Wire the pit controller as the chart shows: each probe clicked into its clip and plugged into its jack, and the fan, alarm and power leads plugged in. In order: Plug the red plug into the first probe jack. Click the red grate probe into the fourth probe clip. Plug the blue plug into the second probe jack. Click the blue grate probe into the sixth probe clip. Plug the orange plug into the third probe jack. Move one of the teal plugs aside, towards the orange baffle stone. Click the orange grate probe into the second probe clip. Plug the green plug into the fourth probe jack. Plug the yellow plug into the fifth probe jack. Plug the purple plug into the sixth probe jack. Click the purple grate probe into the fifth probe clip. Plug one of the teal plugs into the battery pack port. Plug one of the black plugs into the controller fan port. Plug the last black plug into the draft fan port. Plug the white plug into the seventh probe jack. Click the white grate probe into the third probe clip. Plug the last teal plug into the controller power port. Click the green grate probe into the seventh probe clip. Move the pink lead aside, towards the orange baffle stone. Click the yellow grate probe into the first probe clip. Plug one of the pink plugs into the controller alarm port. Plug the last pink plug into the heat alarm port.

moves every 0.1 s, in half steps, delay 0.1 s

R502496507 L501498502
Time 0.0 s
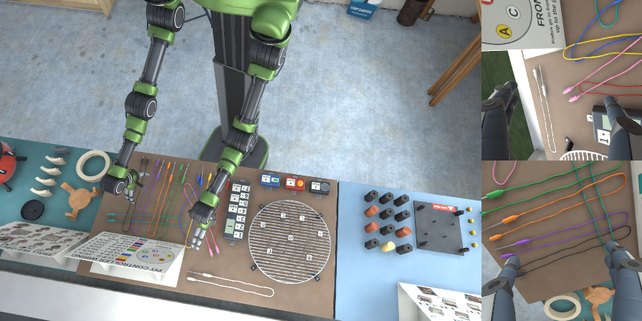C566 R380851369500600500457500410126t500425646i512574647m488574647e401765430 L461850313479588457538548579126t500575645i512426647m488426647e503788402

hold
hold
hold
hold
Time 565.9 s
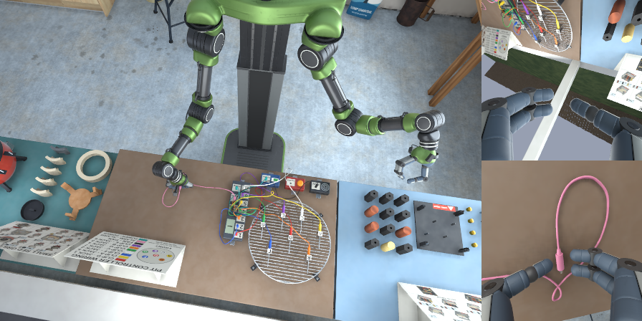C566 R423881380483598502402483508023t500479629i512520630m488519630e455818457 L659776349447555436585536461022t500520629i512481631m488481630e627800430

R499528504
R499526504
R499518504
hold
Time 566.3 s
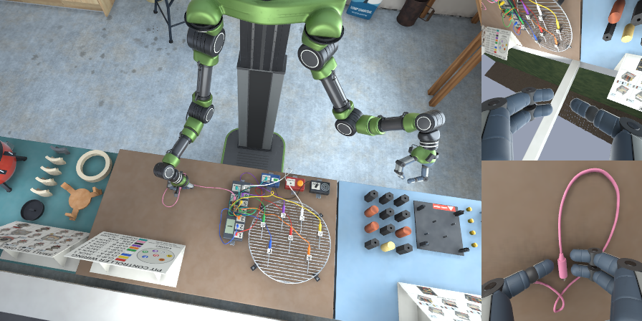C566 R423885380483598501402483508021t500481627i512520630m488519630e455818457 L659776349447555436585536461022t500520629i512481631m488481630e627800430

Rt500497503
Rt500496504
R495512505t500495505
hold
R495514505t500501504i500495500m500495500
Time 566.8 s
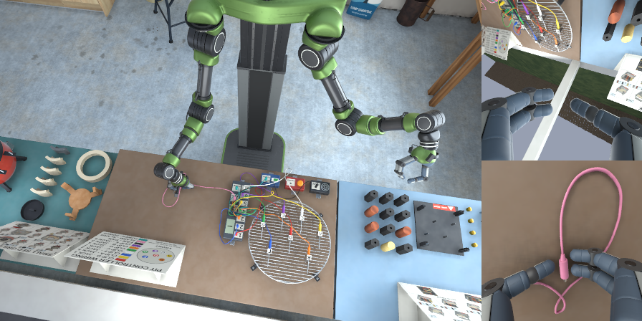C566 R423885380483599501402483508020t500482627i512520630m488519630e455818457 L659776349447555436585536461022t500520629i512481631m488481630e627800430

R497518505t500501503
Rt500502503i500495500m500495500
Rt500501503i500495500m500495500
Rt500501503i500495500m500495500
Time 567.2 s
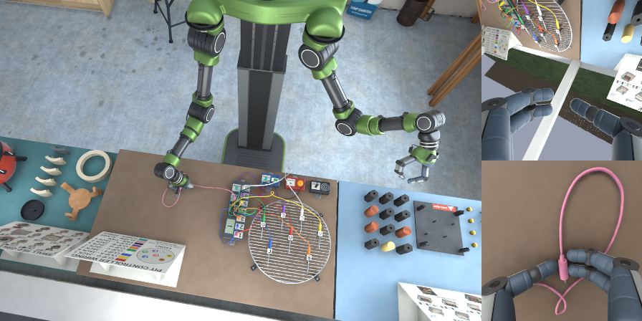C566 R424886380483599501402483508011t500487626i512515630m488515630e455818457 L659776349447555436585536461022t500520629i512481631m488481630e627800430

Rt500501504i500495500m500495500
R494514507t500495504i500495500m500501500
Rt500497503i500499499m500498499
Rt500503500i500495497m500494497
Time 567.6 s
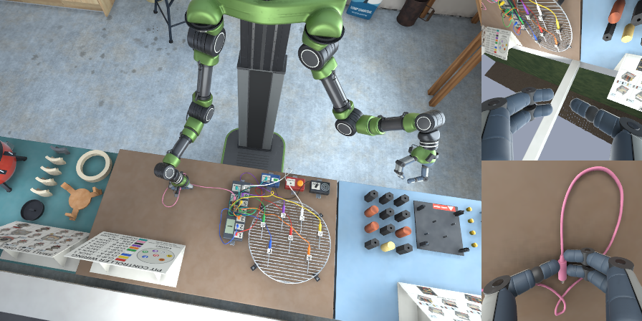C566 R423886380483598501402483508006t500489626i512511631m488513631e455818457 L659776349447555436585536461022t500520629i512481631m488481630e626800430

Rt500508497i500491495m500490495
Rt500509496m500489494
Ri500491495
Rm500490495
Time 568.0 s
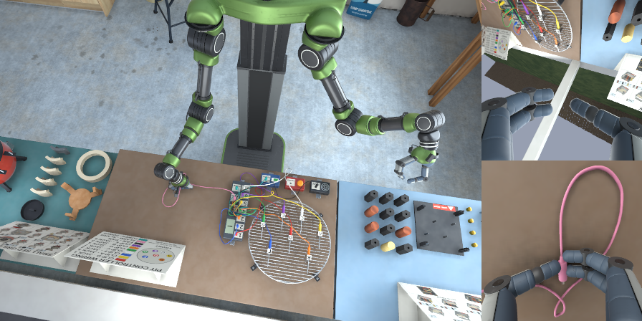C566 R423886380483598501402483508003t500490624i512510629m488512630e455818457 L659776349447555436585536461022t500520629i512481631m488481630e627800430

hold
hold
hold
hold
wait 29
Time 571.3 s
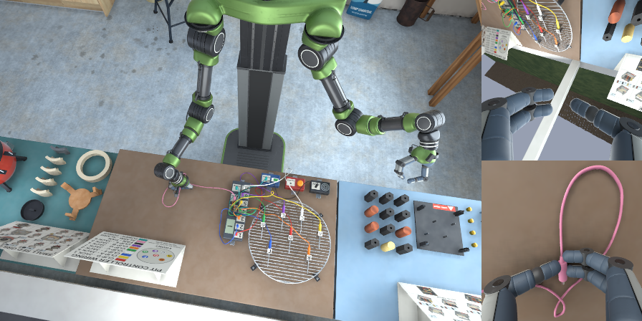C566 R423886380482598501402482508003t500490624i512510629m488512629e455818457 L659776349447555436585536461022t500520629i512481631m488481630e627800430

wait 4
R499484504
R503452503496498499500
R525410500477490500500
R551376501455480499500
R579360506438470499500
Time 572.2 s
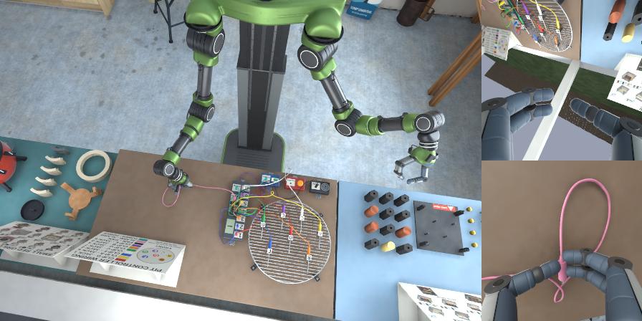C566 R425878380483598495402483506003t500490625i512509629m488511630e456819459 L659776349447555436585536461022t500520629i512481631m488481630e627800430

R592354511430466501500
R600354513428462500500
R600354513428462500500
R600354511430460501500
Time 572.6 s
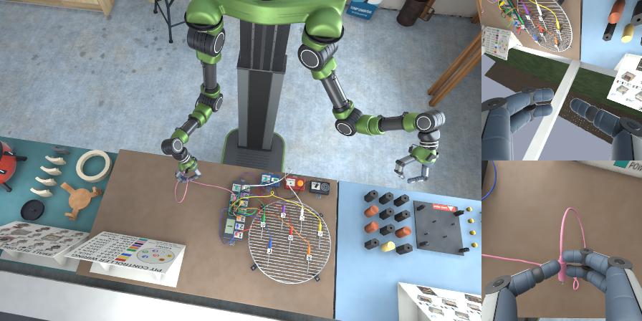C566 R439855380487589456402483494003t500490625i512509629m488511630e465823476 L659776350447555436585536461022t500520629i512481631m488481630e627800430

R598354511432460501500
R600354513434460500500
R602356514434462500500
R608364515437460496500
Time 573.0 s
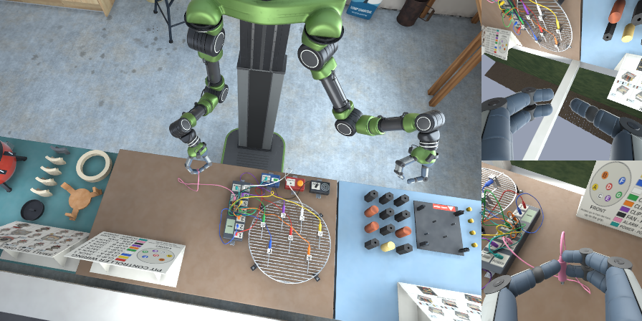C566 R456831381500567426404478480003t500490625i512509629m488511630e472823490 L659776349447555436585536461022t500520629i512481631m488481630e627800430

R616376513438458492500
R632406507444454484500
R650438501451450475500
R662466498457448468500
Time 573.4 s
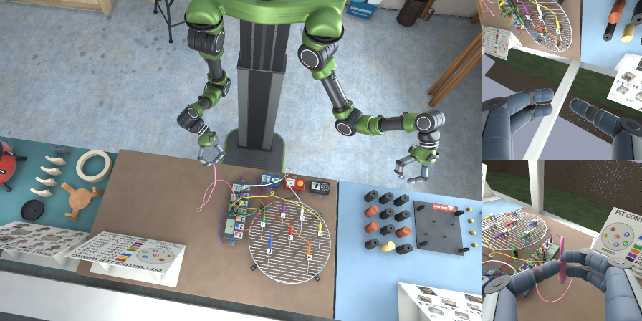C566 R476812382522539411409474466003t500490625i512509629m488511630e475822499 L659776349447555436585536461022t500520629i512481631m488481630e627800430

R668480498462448463500
R670488498465448458500
R672490499470450457500
R674492499474454456500
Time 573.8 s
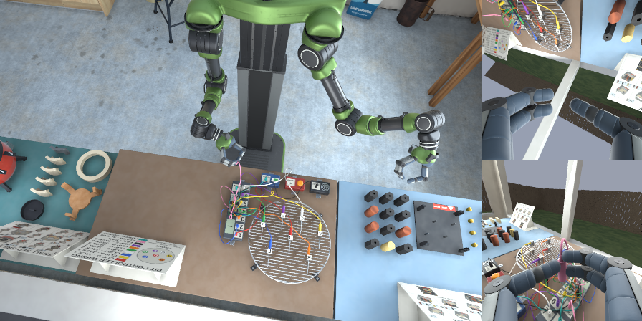C566 R504808382552514416418483446003t500490625i512509629m488511630e472822502 L659776349447555436585536461022t500520629i512481631m488481630e627800430

R674496499478460455500
R669516500486468457500
R663544501493478463500
R650578503501490473500
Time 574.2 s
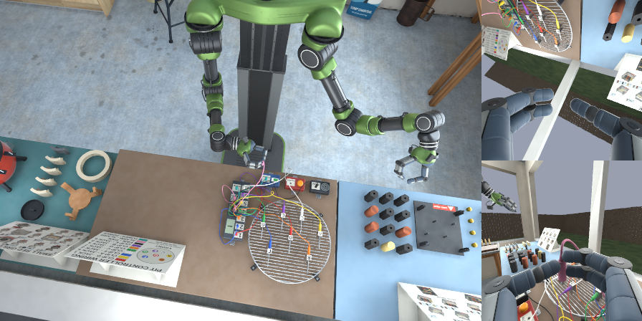C566 R532808381569490428428494431003t500490626i512509629m488511630e468823495 L659776349447555436585536461022t500520629i512481631m488481630e627800430

R637606506506502483500
R624626507510508494500
R615638509510512502500
R603648508510516511500
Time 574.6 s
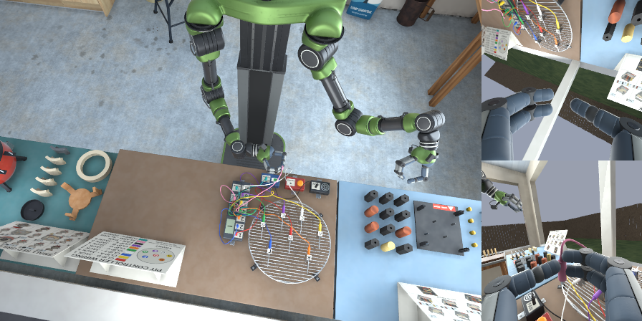C566 R554824382567485428427503432003t500490626i512509629m488511630e467823489 L659776349447555436585536461022t500520629i512481631m488481630e627800430

R588656504508518518500
R565662502506516524500
R543658501503514528500
R522630502503510521500
